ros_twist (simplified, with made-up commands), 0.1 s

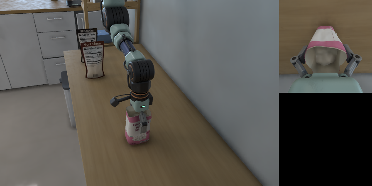R 425 66 89, 0 0 -100, -99 -13 0, 96. Base. Camera 1048 -92 689, -79 20 -58, 21 98 5

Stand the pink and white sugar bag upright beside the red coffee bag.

twist: {linear: {x: 0.000, y: 0.000, z: 0.000}, angular: {x: 0.00, y: 0.00, z: 0.00}}
gripper: {position: 0.059}
cmd_vel: {linear: {x: 0.000, y: 0.000}, angular: {z: 0.00}}
